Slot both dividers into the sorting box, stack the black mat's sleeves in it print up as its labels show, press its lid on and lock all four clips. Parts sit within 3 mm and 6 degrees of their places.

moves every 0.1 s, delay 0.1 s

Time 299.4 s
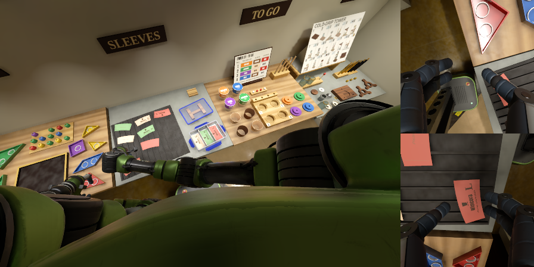C566 R398700296500600500549500413051t500466645i512534647m488533647e492634269 L362681256479598496504505600044t500531646i512470647m488470647e454655233

R501511499e500519500 L501511499e496519500
hold
hold
hold
hold
R504511500
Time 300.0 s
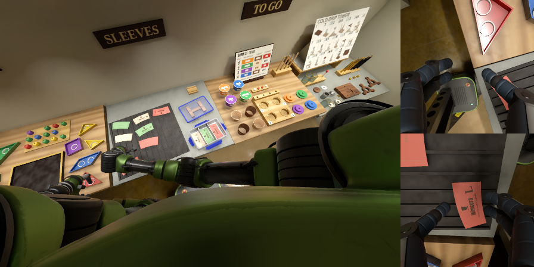C566 R398698296500600500549500413051t500466645i512534647m488533647e492634269 L362679256479598496504505600044t500531646i512470647m488470647e453655233

R506523500
R506531500
R503530499
R501523499
R501515499
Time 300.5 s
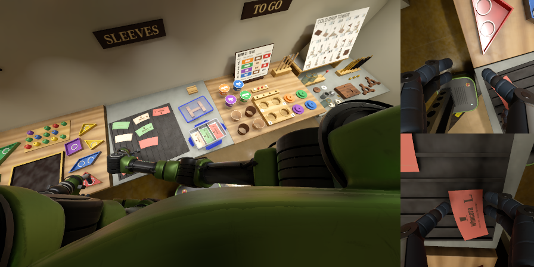C566 R399707296500600500549500413051t500466645i512534647m488533647e492634269 L362680256479598496504505600044t500531646i512470647m488470647e453655233

hold
hold
hold
Rt500504500i500495499m500496500
Rt500508500i500492499m500493500
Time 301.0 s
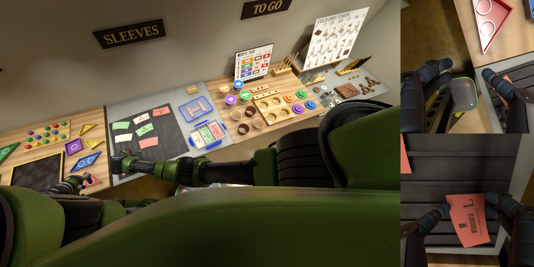C566 R399711296500600500550500413051t500466645i512534647m488533646e491633269 L362680256479598496504505600044t500531646i512470647m488470647e453655233

Rt500503500i500497500m500497500
R502502499t500504499i500497499m500495499
hold
Rt500504500i500497500m500496500
Rt500503500m500496500
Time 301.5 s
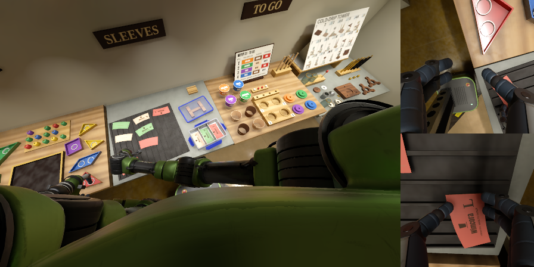C566 R399711296499600500550500413042t500470645i512528646m488530646e491633269 L362680256479598496504505600044t500531646i512470647m488470647e453655233

hold
hold
R502499499
R502495499
R502489499
R502483501499502501500 L502498500
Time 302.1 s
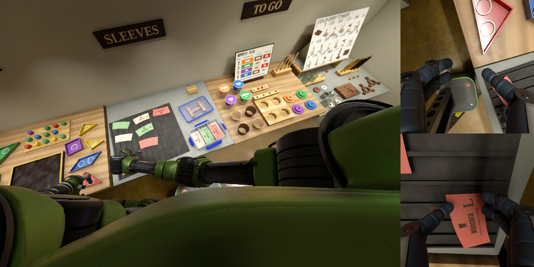C566 R399710296500600499549500413041t500471645i512528647m488529646e491633269 L362680256479598496504505600044t500531646i512470647m488470647e453655233

R508483506494512505500 L507494506501503501500
R514486513488524509500 L514489514501506502500
R525488520482537514500 L525486526502511502500
R534489524478545516500 L534487535502515501500
R543489525476549516500 L539495541503518498500
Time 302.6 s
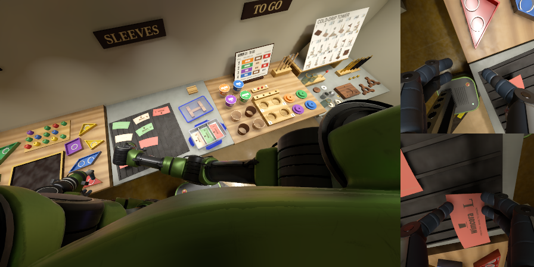C566 R405704301485598486520489403041t500470645i512528647m488529646e499638272 L367676262477597499512504599044t500531646i512470647m488470647e456655233

R549489525475551515500 L539505540503518497500
R554489525475551513500 L532512533502515496500
R558488525475552512500 L524514524501512497500
R561487525476552511500 L514509513501507498500
R563487525476553511500
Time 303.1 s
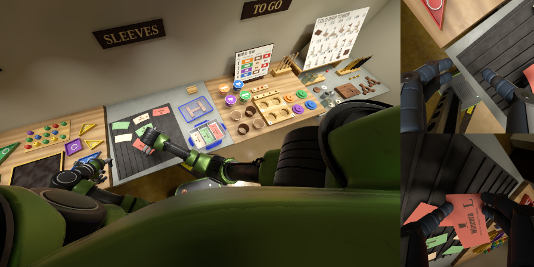C566 R426698312448582478454451426041t500470645i512528647m488529646e521649274 L381679277481598506535501594044t500531646i512470647m488470647e460654228

R565486526476553510500
R566484526476553510500
R566483527477553510500
R565482528477553510500 L501500499
R563482529477553510500
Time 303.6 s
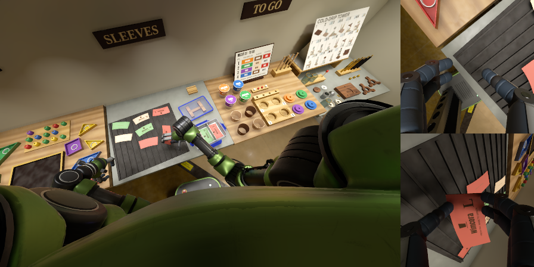C566 R457691327426567508434426509041t500470645i512528647m488529646e547655264 L381680278482598507536500593044t500531646i512470647m488470647e460654227

R562481530477553510500
R561482530477553511500
R560482531477553512500
R559483532477553513500
R558484532476553514500
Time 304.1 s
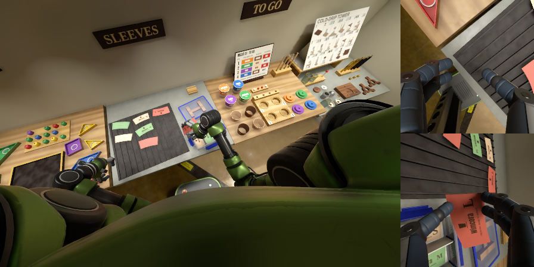C566 R481683340434564540476432569041t500470645i512528647m488529646e553655257 L381680278482598507536500593044t500531646i512470647m488470647e460654227

R558486531476552515500
R557489530475551516500
R557493527473549518500
R556497523472548519500
R553504515471545519500
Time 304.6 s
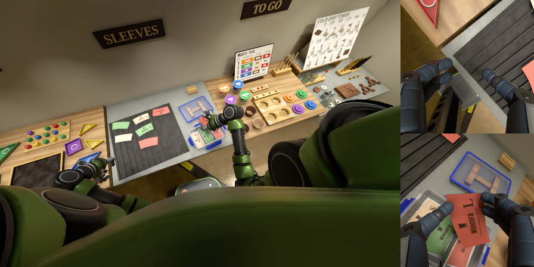C566 R507678355457570557552468579041t500470645i512528647m488529646e552655254 L381680278482598507536500593044t500531646i512470647m488470647e460654227

R547510508471541519500
R538513501474533517500
R528512497479525514500
R517507496487515508500
hold
